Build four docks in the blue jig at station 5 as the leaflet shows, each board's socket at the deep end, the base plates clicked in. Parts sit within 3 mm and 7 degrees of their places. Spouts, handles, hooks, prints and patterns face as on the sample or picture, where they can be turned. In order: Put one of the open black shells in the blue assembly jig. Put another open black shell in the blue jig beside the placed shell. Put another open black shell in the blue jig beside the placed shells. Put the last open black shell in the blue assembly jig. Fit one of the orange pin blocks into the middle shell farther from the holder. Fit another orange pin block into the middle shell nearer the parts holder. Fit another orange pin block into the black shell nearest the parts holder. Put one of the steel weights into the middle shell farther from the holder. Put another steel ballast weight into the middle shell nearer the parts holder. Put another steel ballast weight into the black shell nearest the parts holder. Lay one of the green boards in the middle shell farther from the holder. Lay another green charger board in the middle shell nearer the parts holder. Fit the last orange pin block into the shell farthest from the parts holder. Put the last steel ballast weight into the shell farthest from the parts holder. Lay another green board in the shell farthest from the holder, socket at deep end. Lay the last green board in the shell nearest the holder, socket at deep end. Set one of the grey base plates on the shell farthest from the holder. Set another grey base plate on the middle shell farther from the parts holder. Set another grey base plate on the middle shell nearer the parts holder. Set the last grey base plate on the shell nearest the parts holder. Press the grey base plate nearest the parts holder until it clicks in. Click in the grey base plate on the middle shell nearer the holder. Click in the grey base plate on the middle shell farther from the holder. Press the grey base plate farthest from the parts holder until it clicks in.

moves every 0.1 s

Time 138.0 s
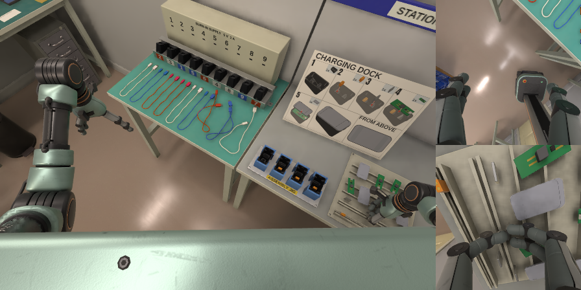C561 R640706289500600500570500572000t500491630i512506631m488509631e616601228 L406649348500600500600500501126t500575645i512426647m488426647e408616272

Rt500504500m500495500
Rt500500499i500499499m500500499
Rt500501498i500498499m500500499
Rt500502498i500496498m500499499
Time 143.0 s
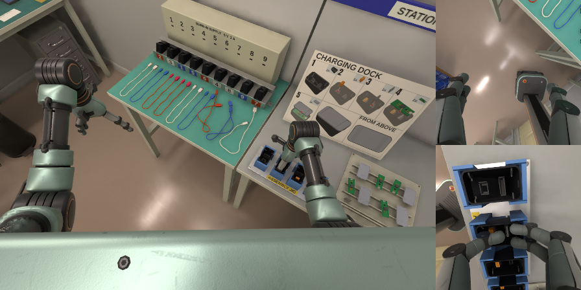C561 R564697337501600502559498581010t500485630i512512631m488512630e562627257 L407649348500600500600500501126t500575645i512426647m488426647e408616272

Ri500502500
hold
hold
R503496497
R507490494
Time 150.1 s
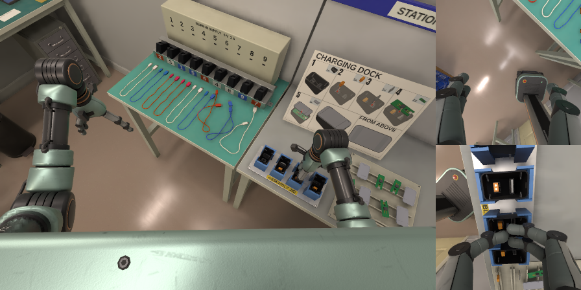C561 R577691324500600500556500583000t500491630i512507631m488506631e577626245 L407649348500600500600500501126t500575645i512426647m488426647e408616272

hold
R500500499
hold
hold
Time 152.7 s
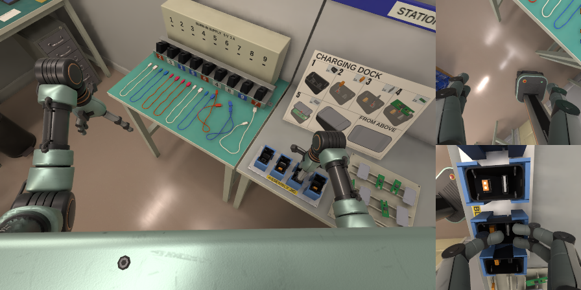C561 R579696326500600500556500583013t500484630i512514631m488514630e576626248 L407649348500600500600500501126t500575645i512426647m488426647e408616272

R516488489
R528490481500499500500
R538494475
R544497471
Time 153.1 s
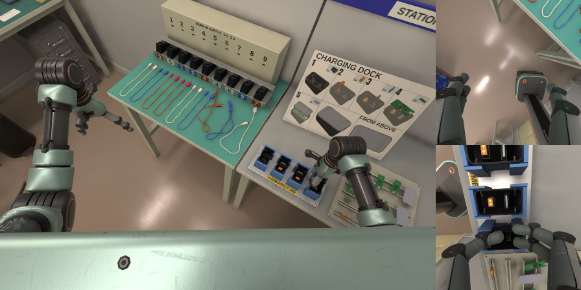C561 R591693319500600500555500584013t500484630i512514631m488514630e587623241 L407649348500600500600500501126t500575645i512426647m488426647e408616272

R547499469
R547499469
R548499469500499500500
R548499469
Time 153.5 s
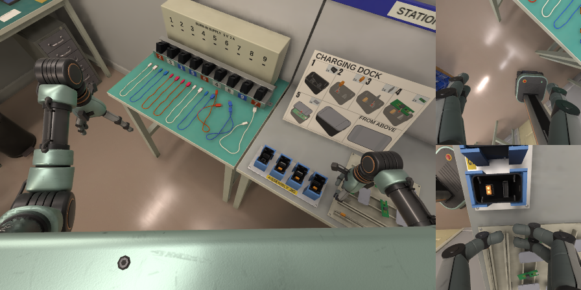C561 R611693306500600500554500584013t500484630i512514631m488514630e606611231 L406649348500600500600500501126t500575645i512426647m488426647e408616272

R547500469
R546499469
R547499469
R546499470500499500500
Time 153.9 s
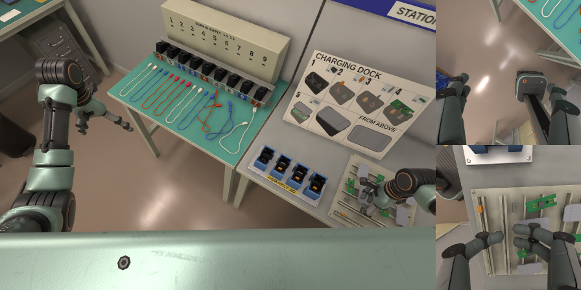C561 R630693294500600500554500584013t500484630i512514631m488514630e620595226 L406649348500600500600500501126t500575645i512426647m488426647e408616272

R546499470
R546499469
R547501469
R546503470
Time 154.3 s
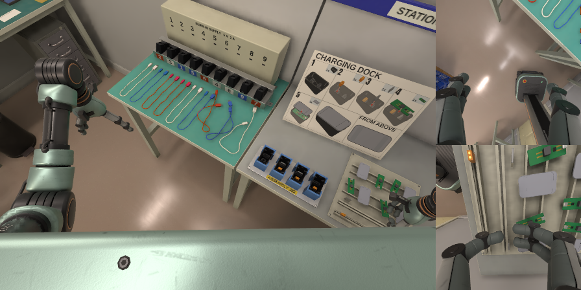C561 R646693283500600500553500585013t500484630i512514631m488514630e627583225 L406649348500600500600500501126t500575645i512426647m488426647e408616272

R541508473500499500500
R532514478
R520517485
R508515493
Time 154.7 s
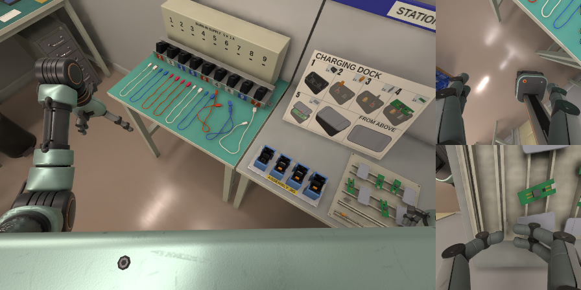C561 R661699274499600500553500585013t500484630i512514631m488514630e625587226 L406649348500600500600500501126t500575645i512426647m488426647e407616273

R501509498
R499504499
hold
hold
hold
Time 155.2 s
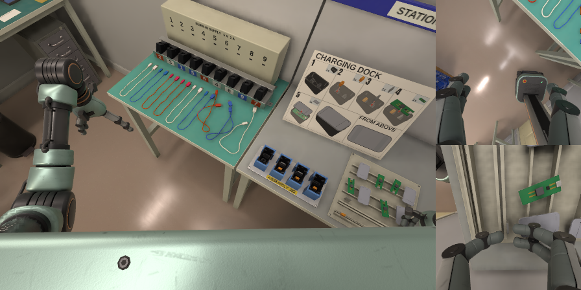C561 R661701274500600500553500585013t500484630i512514631m488514630e623591226 L406649348500600500600500501126t500575645i512426647m488426647e408616272

R499500499501501500500
R499503499501503500500
R498506498500504500500
R498507499
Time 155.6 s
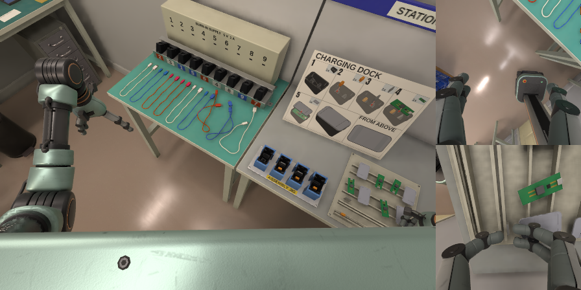C561 R660703273500600500556500583013t500484630i512514631m488514630e622592227 L406649348500600500600500501126t500575645i512426647m488426647e408616272

R499507499
R500506499
R499504499
hold
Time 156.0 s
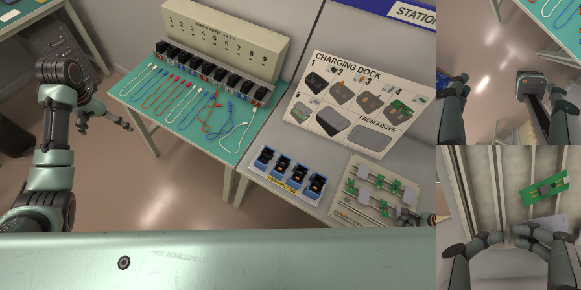C561 R660706273499600500556500583013t500484630i512514631m488514630e620595228 L406649348500600500600500501126t500575645i512426647m488426647e408616272

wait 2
Rt500506499i500495500m500495500
hold
Rt500505500i500495500m500495500
Rt500504500i500495500m500495500
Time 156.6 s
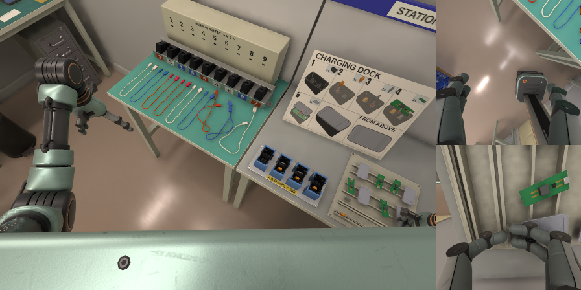C561 R660706273500600500556500583003t500490629i512510631m488510631e620596228 L406649348500600500600500501126t500575645i512426647m488426647e408616272

Rt500503500i500495500m500495500
Rt500504500i500495500m500495500
Rt500500499i500499499m500499499
Rt500501498
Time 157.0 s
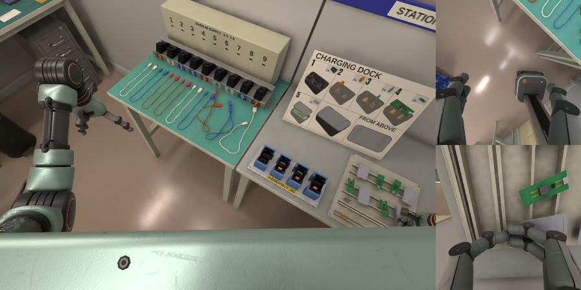C561 R660706273500600500556500583000t500492630i512507632m488507631e621595228 L406649348500600500600500501126t500575645i512426647m488426647e408616272

R500494499i500499498
R500486499t500503499i500497499m500498499
R495477502
R486470507
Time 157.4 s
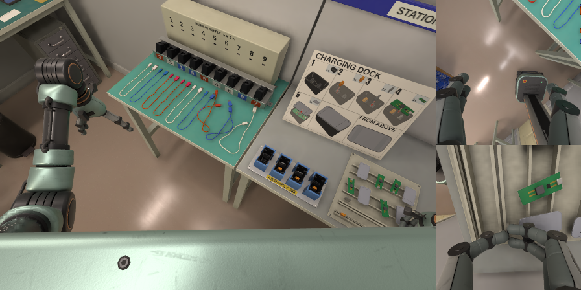C561 R660701274500600500556500583000t500492630i512507631m488507631e623590226 L406649348500600500600500501126t500575645i512426647m488426647e408616272

R474470514
R463477520500500500500
R456485524
R453491526
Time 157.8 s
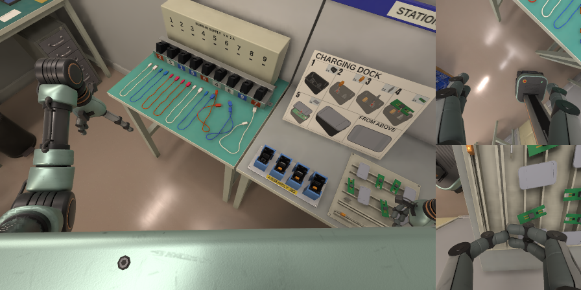C561 R647692282500600500556500583000t500492630i512507631m488507631e629580225 L406649348500600500600500501126t500575645i512426647m488426647e408616272

R452495528
R452496527
R452496527
R454496526
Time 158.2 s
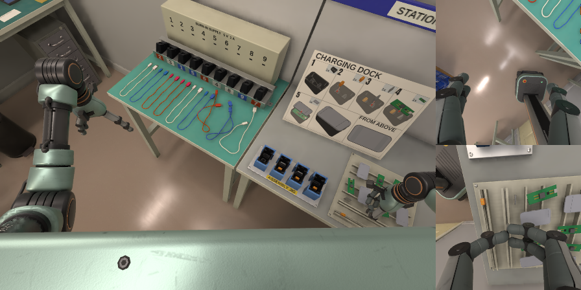C561 R627690293500600500556500583000t500492630i512507631m488507631e623590225 L406649348500600500600500501126t500575645i512426647m488426647e408616272

R453496527
R452496527
R452497527
R454497526
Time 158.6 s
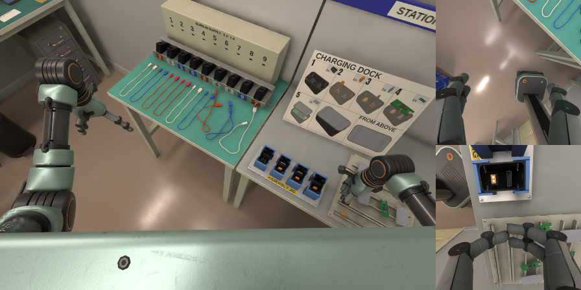C561 R611689303500600500556500583000t500492630i512507631m488507631e610607229 L406649348500600500600500501126t500575645i512426647m488426647e408616272

R458498524
R464499520
R473503514
R486506507
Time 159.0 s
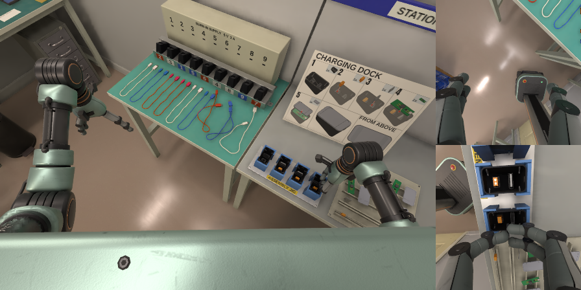C561 R595689313500600500556500583000t500492630i512507631m488507631e595619235 L407649348500600500600500501126t500575645i512426647m488426647e408616272

R496506502
R500503500
hold
hold
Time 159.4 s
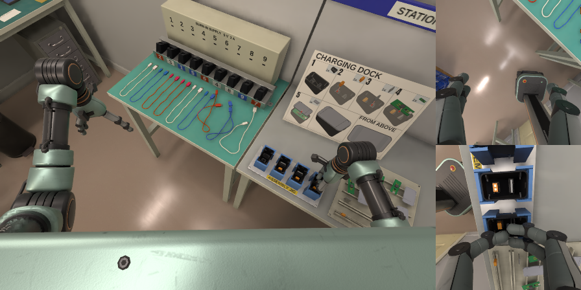C561 R592691315500600500556500583000t500492630i512507631m488507631e593620236 L406649348500600500600500501126t500575645i512426647m488426647e408616272

hold
R500500499
R502502502
R504506505500499500500
R504509505
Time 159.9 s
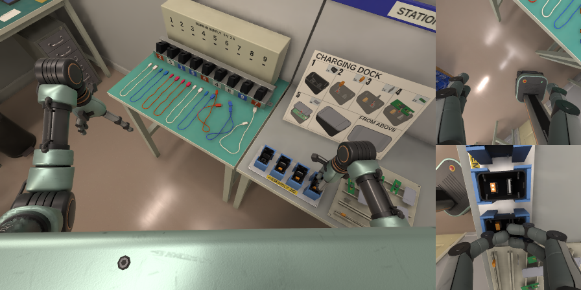C561 R593692315500600500556500583000t500492630i512507631m488507631e593620237 L406649348500600500600500501126t500575645i512426647m488426647e408616272

R502511503
R501509500
R500507499
R500503499
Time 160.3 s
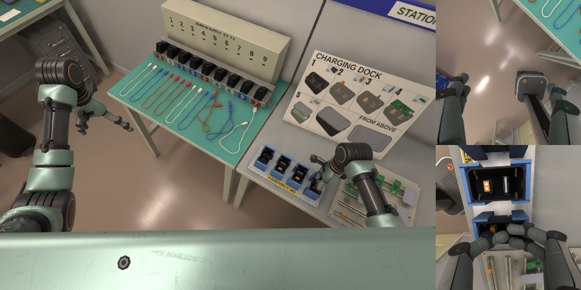C561 R594696316500600500555500583000t500492630i512507631m488507631e591621239 L407649348500600500600500501126t500575645i512426647m488426647e408616272

hold
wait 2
Rt500502499i500498499
Rt500501500i500499500m500499500
Rt500499500i500501500m500501500
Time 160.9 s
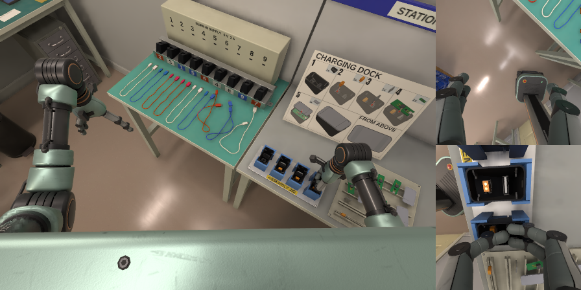C561 R594697317500600500555500583000t500492630i512507631m488507631e591621239 L406649348500600500600500501126t500575645i512426647m488426647e408616272

Rt500498500i500502500m500503500
Rt500496500i500504500m500504500
Rt500492500i500509500m500508500
Rm500507500
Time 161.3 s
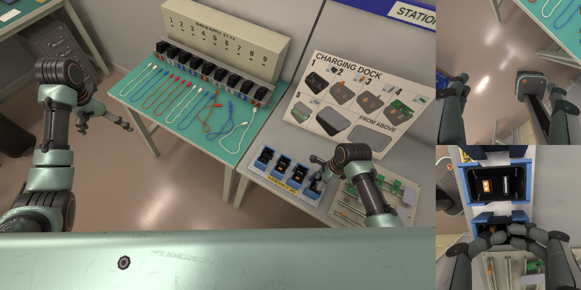C561 R594697317500600500555500583006t500488630i512511631m488511631e591621239 L406649348500600500600500501126t500575645i512426647m488426647e408616272

Ri500505499
Rt500498499
hold
hold
R504495499
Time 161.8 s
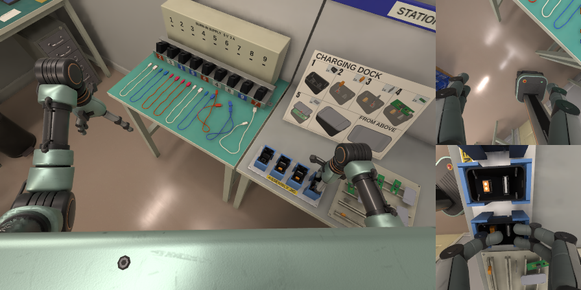C561 R594697317500600500555500583016t500483629i512516630m488516631e591621239 L406649348500600500600500501126t500575645i512426647m488426647e408616272

R510490498500500499500
R524490497500501498500
R537493497500502497500
R547497496499502496500
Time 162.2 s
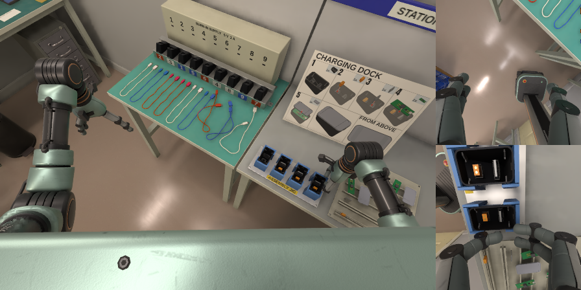C561 R603694316503600500556499583016t500483629i512516630m488516631e598618238 L407649348500600500600500501126t500575645i512426647m488426647e408616272

R550499496498502496500
R552501496499503496500
R549505496499503496500
R540511497499502496500
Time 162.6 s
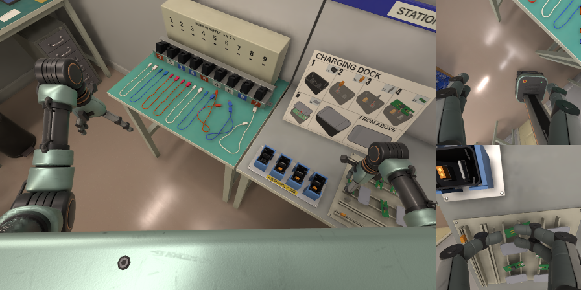C561 R623695314508600497559498581016t500483629i512516630m488516631e606612241 L406649348500600500600500501126t500575645i512426647m488426647e408616272

R527515498
R514514498
R505510498
R500506499
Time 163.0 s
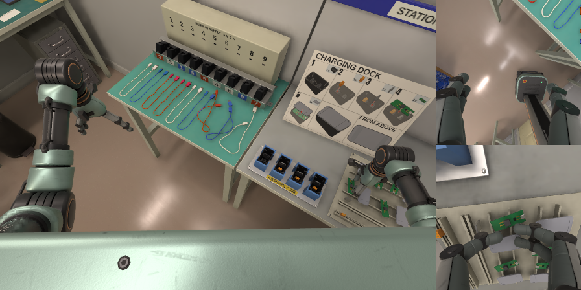C561 R631701314510599496560497580016t500483629i512516630m488516631e605612245 L406649348500600500600500501126t500575645i512426647m488426647e408616272

hold
hold
hold
R500500499
R499504499
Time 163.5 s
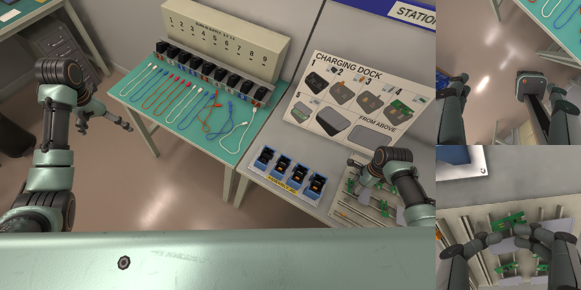C561 R631701314510599497560497580016t500483629i512516630m488516631e604613245 L406649348500600500600500501126t500575645i512426647m488426647e408616272

R498507499
R498508499
R499508499
R499506500
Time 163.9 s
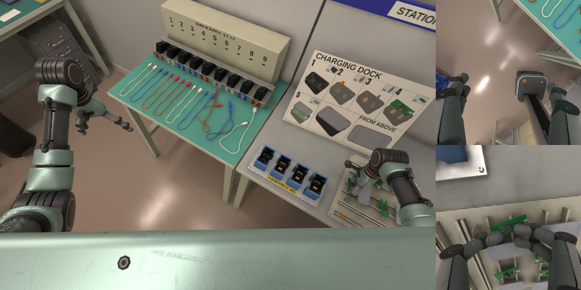C561 R631705314510599497560497580016t500483629i512516630m488516631e603614247 L406649348500600500600500501126t500575645i512426647m488426647e408616272

R500503500
R500501499
hold
hold
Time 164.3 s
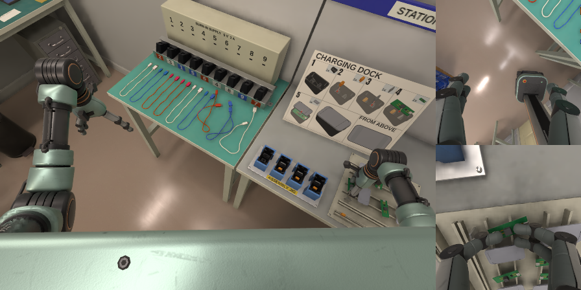C561 R631706314510599497560497580016t500483629i512516630m488516631e602614247 L406649348500600500600500501126t500575645i512426647m488426647e408616272

hold
Rt500505500i500496500m500496500
Rt500506500i500495500m500495500
Ri500495500m500495500
Rt500504500i500495500m500495500
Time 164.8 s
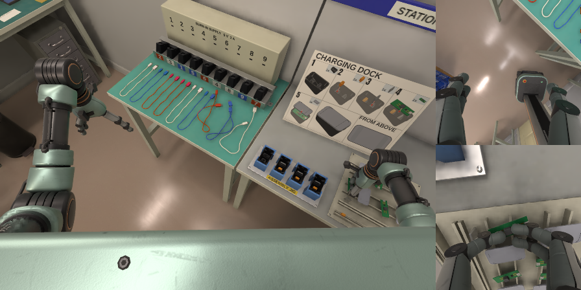C561 R631706314510599497560497580008t500487629i512512631m488512631e602614247 L406649348500600500600500501126t500575645i512426647m488426647e408616272

Ri500495500m500495500
Rt500498500i500500499m500495500
Rt500500499i500499499m500497500
Rt500502498i500498498m500500499
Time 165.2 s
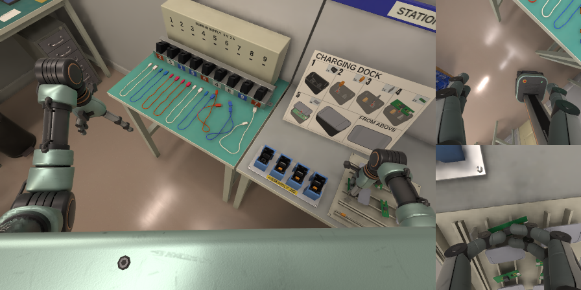C561 R631706314510599497560497580004t500487630i512511631m488507631e602614247 L406649348500600500600500501126t500575645i512426647m488426647e408616272

R499498499
R499490499t500502499
R497481500i500497499
R488472503
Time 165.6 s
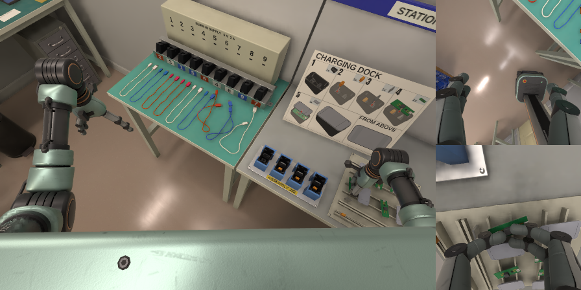C561 R631704314510599497560497580004t500488629i512511631m488507630e603613245 L406649348500600500600500501126t500575645i512426647m488426647e408616272

R476469505500501500500
R463474508500503500500
R453482511500505500500
R446490514500506500500
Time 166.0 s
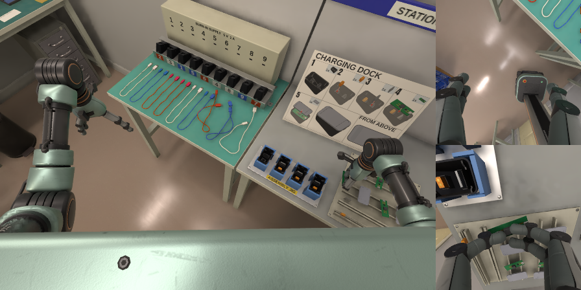C561 R617693318510599496563496578004t500488629i512511631m488508630e601615243 L406649348500600500600500501126t500575645i512426647m488426647e408616272

R446494514500507500500
R446497513500507500500
R446498513500507500500
R447498513500507500500
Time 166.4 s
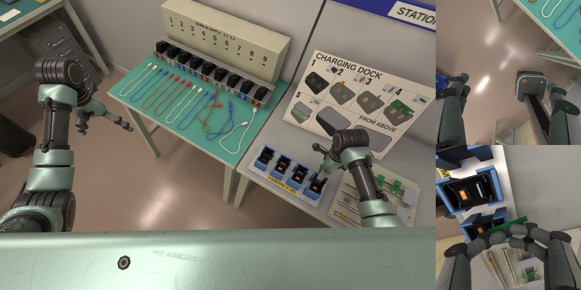C561 R595691323510599496570496571004t500488629i512511631m488508630e586623247 L407649348500600500600500501126t500575645i512426647m488426647e408616272

R446498514500507500500
R446498513500507500500
R448499512500506500500
R455500511500504500500
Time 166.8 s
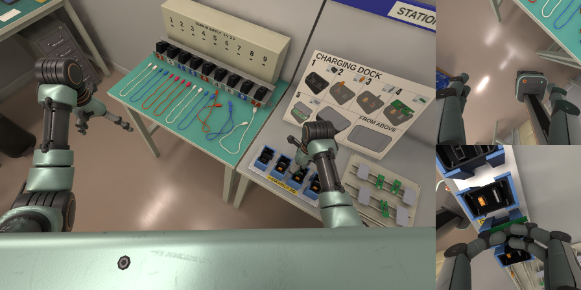C561 R573691329510599495577496564004t500488629i512511631m488508630e567627253 L407649348500600500600500501126t500575645i512426647m488426647e408616272

R464503509500503500500
R479506505
R491508501
R499505499
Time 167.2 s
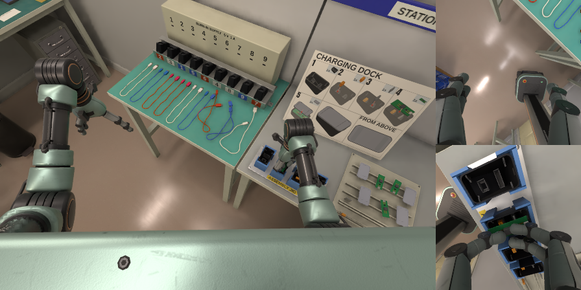C561 R563693332510599494578496562004t500488629i512511631m488508630e558627256 L407649348500600500600500501126t500575645i512426647m488426647e408616272

hold
hold
hold
hold
R501502500
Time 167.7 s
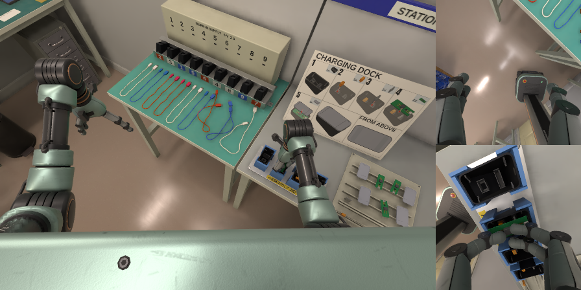C561 R563694332509599494578496562004t500488629i512511631m488508630e558627256 L407649348500600500600500501126t500575645i512426647m488426647e408616272

R501505501
R501506501
R500505500
R500503498
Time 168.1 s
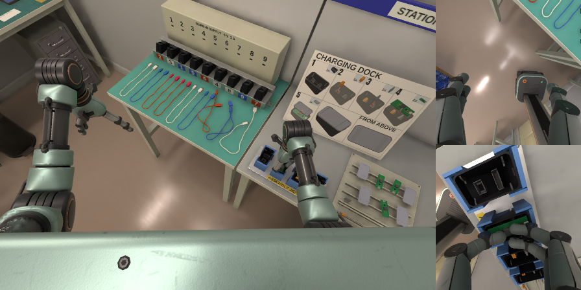C561 R563696333509599494578496562004t500488629i512511631m488508630e558627257 L407649348500600500600500501126t500575645i512426647m488426647e408616272

R500501498
hold
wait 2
Rt500501500i500499500
Rt500499500i500499500
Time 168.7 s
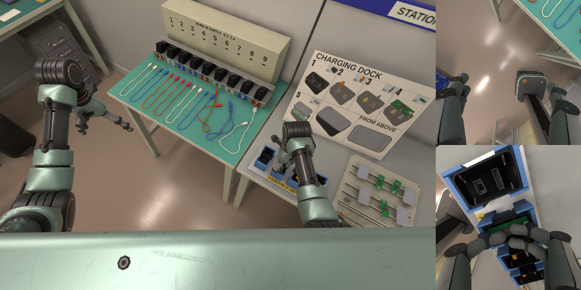C561 R563697333509599494578496562004t500488629i512511631m488508630e557627257 L407649348500600500600500501126t500575645i512426647m488426647e408616272

Rt500498500i500502500m500502500
Rt500497500i500503500m500503500
Rt500496500i500506500m500508500
hold
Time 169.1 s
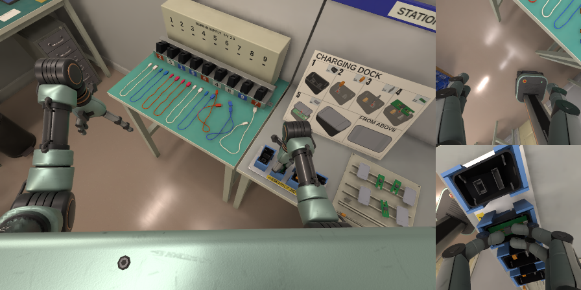C561 R563697333509599494578496562010t500485630i512513631m488511630e558627257 L407649348500600500600500501126t500575645i512426647m488426647e408616272

hold
Ri500501500m500502501
R503496498
R508491496
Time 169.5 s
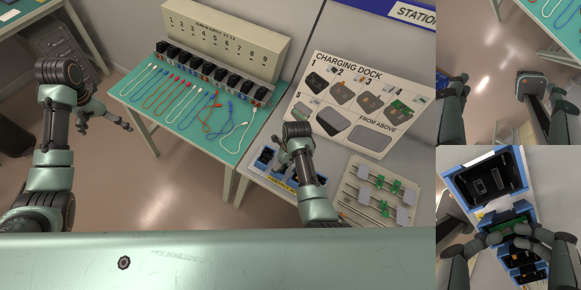C561 R563696332509599494578496562016t500483629i512516631m488516631e558627257 L407649348500600500600500501126t500575645i512426647m488426647e408616272

R519489491500499501500
R532491485500498501500
R544494480500497500500
R551497477500495500500
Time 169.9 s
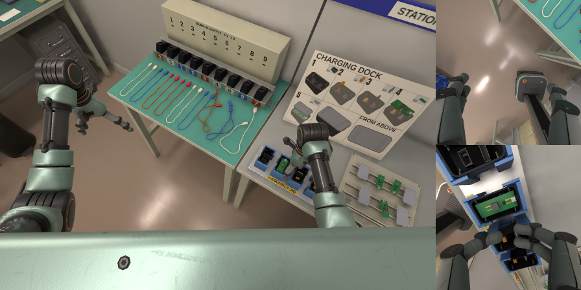C561 R575693327509599495577496564016t500483630i512516631m488516631e568627251 L407649348500600500600500501126t500575645i512426647m488426647e408616272

R553499477500494500500
R554499477500494500500
R554499477500494500500
R553499476500493500500
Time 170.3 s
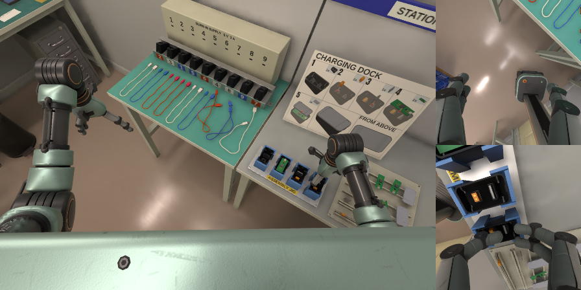C561 R596693318510599495571496570016t500483630i512516631m488516631e588622242 L406649348500600500600500501126t500575645i512426647m488426647e408616272

R552500476500493500500
R552499476500493500500
R552499477500493500500
R553499476500493500500
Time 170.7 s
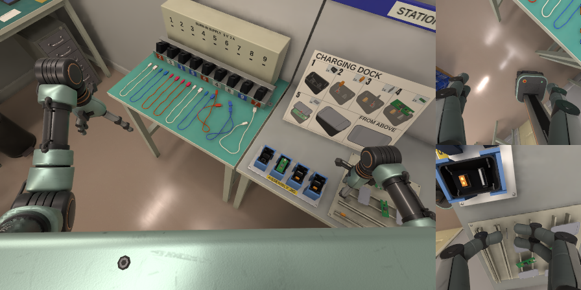C561 R618693309510599496563497577016t500483630i512516631m488516631e606611235 L406649348500600500600500501126t500575645i512426647m488426647e408616272

R553500476500494500500
R554499476500494500500
R552500477500494500500
R551503477500495500500
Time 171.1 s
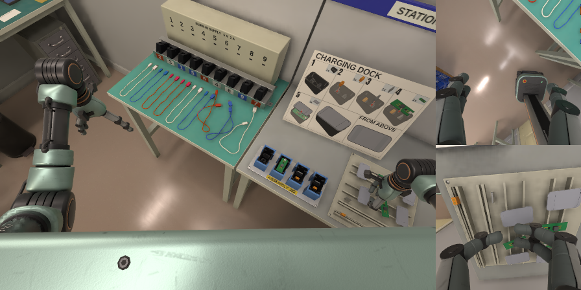C561 R639693299510599497556497583016t500483630i512516631m488516631e618599231 L406649348500600500600500501126t500575645i512426647m488426647e408616272

R547509478500496500500
R537515483
R523517489501498499500
R510515494
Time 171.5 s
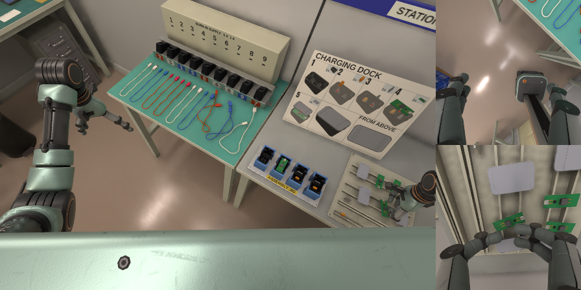C561 R655699292510600498553497585016t500483630i512516631m488516631e619598233 L406649348500600500600500501126t500575645i512426647m488426647e407616272

R502509498
hold
R499500499
hold
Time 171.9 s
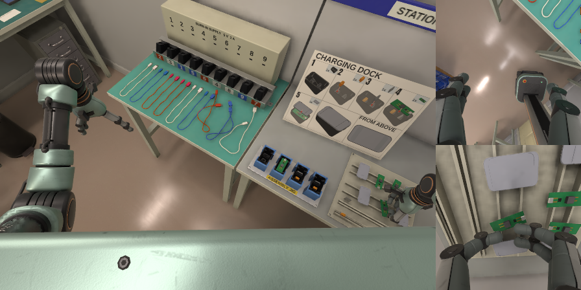C561 R656701292510599498552496585016t500483630i512516631m488516631e618600234 L406649348500600500600500501126t500575645i512426647m488426647e408616272

hold
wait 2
R499502499
R499506499
R499508499
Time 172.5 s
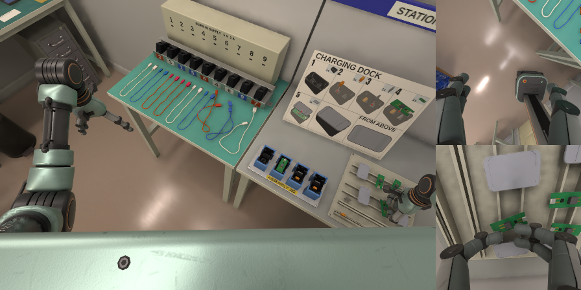C561 R656702292510599498552496585016t500483630i512516631m488516631e617601235 L406649348500600500600500501126t500575645i512426647m488426647e408616272

R499507499
R499506500500500500500
R499505499
R500502499
